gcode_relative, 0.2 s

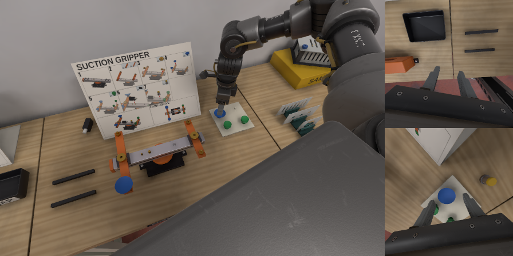R 490 -392 933, 0 0 -100, 76 -65 0, 66. L 460 380 1057, 0 0 -100, -47 -88 0, 43. Base. Head -30 56. Camera 112 -36 1517, 48 -28 -83, -50 -86 0

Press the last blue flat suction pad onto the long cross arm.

G4 P0
